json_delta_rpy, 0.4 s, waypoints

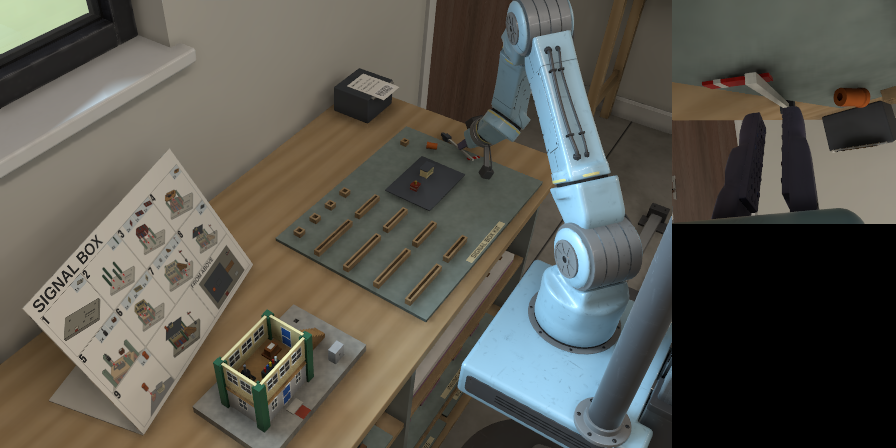R 482 -366 39, 58 -28 -77, 49 87 5, 13. Base. Camera -74 943 1062, 43 -60 -68, -82 -58 0

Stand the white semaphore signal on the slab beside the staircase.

{"arm": {"position": {"x": 8.8, "y": -6.0, "z": -12.4}, "rotation": {"roll": -0.1, "pitch": -0.7, "yaw": 0.0}}, "base": {"forward": 0.0, "left": 0.2, "turn_left": 0.0}}
